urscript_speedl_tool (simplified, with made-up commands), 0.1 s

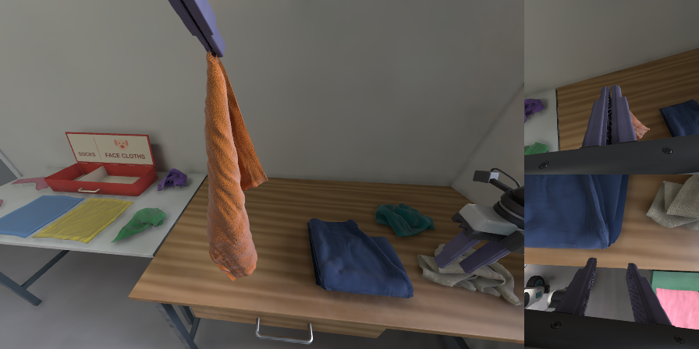R 450 393 236, -2 100 8, 98 4 -20, 43. L -78 -28 358, 21 59 78, 97 0 -26, 2. Base. Head 5 32. Camera 1386, 0 53 85, 100 0 0

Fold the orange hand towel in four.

right: speedl(in_tool([0.000, 0.000, 0.000, 0.00, 0.00, 0.00]), a=5)
right: rq_move(169)
left: speedl(in_tool([0.021, -0.037, 0.098, -0.05, -0.08, -0.02]), a=5)
left: rq_move(255)
set_base([0.000, 0.000, 0.00])
set_head([0.00, 0.00])
